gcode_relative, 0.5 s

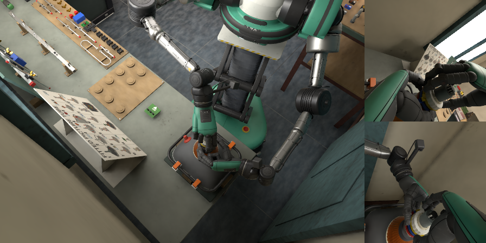R 556 12 263, 11 5 -99, 85 52 12, 58, tips 15 10 124, 24 83 125, 7 83 125, -10 40 66, -22 39 59. L 560 17 235, -61 -79 -9, -79 59 19, 44, tips 15 -18 124, 23 -77 126, 7 -77 125, -10 -43 55, -22 -42 50. Base. Camera 932 95 1152, -40 -19 -90, -42 91 0

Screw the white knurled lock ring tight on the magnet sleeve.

T1 G91 G1 X1.3 Y0.8 Z-0.2 A-0.2 B0.0 C17.0 S56.4
T1 M100 (thumb) 0.1 1.3 0.0
T2 G91 G1 X0.0 Y0.0 Z0.0 A0.0 B0.0 C0.0 S29.2
